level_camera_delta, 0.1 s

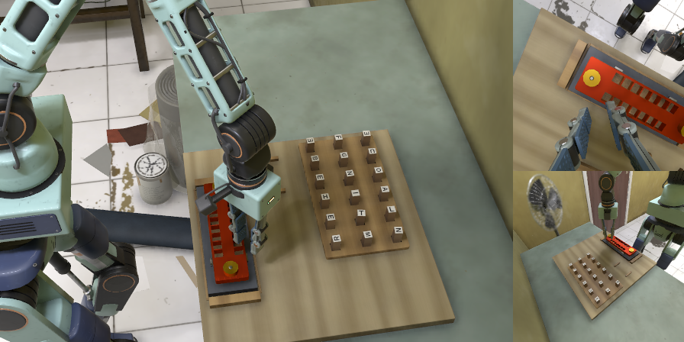R -19 1056 693, 0 100 0, -79 0 62, 26. Base. Camera 1162, 0 78 62, 100 0 0

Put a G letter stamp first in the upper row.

R536500544500482500500 B500500500
